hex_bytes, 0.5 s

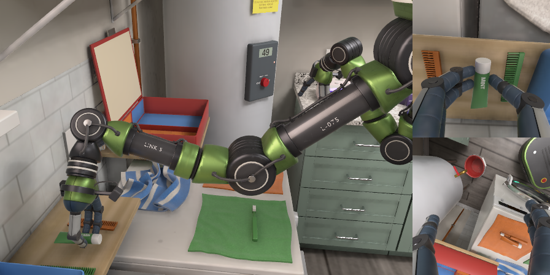R 388 435 1247, -16 98 13, 31 18 -93, 126, tips 0 -75 146, 12 74 147, -12 74 147. L -255 528 623, -3 100 0, -15 0 -99, 19, tips 0 19 145, 12 -17 147, -12 -18 147. Base. Camera 628, 0 42 91, 100 -1 0

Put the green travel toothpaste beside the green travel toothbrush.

80080080080080080000080080080080080080080080080091478B7BC7E07A98EEF75800800800800800800800800800800800800
